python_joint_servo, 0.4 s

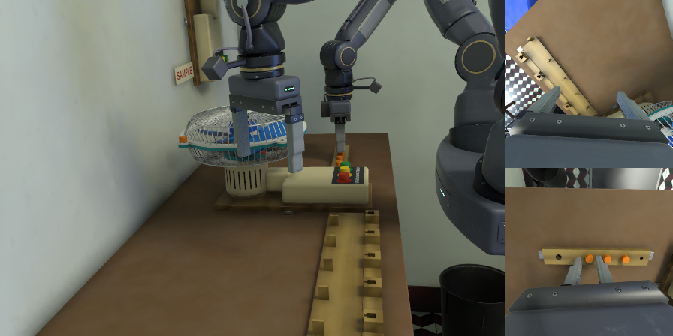R joints 30 31 31 120 -53 46 33, 385 -238 42, 0 0 -100, -10 99 0, 28. L joints 20 21 21 94 -30 68 -117, 462 289 181, 0 0 -100, 78 -63 0, 110. Torso joints 468. Base. Camera 311 1009 407, 23 -92 -31, -97 -21 -8
right.servo_j([0.518, 0.539, 0.533, 2.089, -0.926, 0.802, 0.584])
right.gripper.move(0.028)
left.servo_j([0.345, 0.375, 0.367, 1.646, -0.522, 1.193, -2.047])
left.gripper.move(0.110)
torso.move(0.468)
base.move(0.000, 0.000, 0.000)

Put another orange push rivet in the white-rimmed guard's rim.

right.servo_j([0.505, 0.573, 0.502, 2.095, -0.971, 0.769, 0.621])
